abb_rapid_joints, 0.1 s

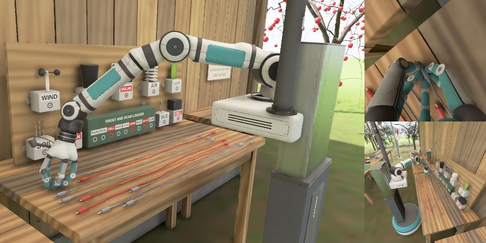R joints -43 74 57 25 37 113, 553 558 19, -1 35 -94, 2 -94 -35, 25, tips 0 -23 147, 13 -4 148, 11 16 145, -11 16 145, -13 -4 148. Torso joints 766. Base. Camera -370 1099 514, 58 -78 -25, -79 -60 6
MoveAbsJ [-43.5,73.9,57.4,25.3,37.2,113.2], vmax, fine, tool0;
g_MoveTo 25.4;
Set_thumb [0.0,-23.2,146.5];
Set_index [12.8,-3.7,147.7];
Set_middle [11.1,15.7,145.5];
Set_ring [-11.2,16.0,145.3];
Set_little [-12.7,-3.8,147.8];
Set_torso [765.5];
Set_base [0.0,0.0,0.0];

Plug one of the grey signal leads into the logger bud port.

MoveAbsJ [-43.4,73.1,58.3,26.1,37.0,112.5], vmax, fine, tool0;
g_MoveTo 0.0;
Set_thumb [0.0,-0.2,133.5];
Set_index [-17.2,5.3,122.7];
Set_middle [-5.9,-7.3,126.5];
Set_ring [4.8,-7.0,126.3];
Set_little [17.3,5.2,122.8];
Set_base [-0.1,0.0,0.0];
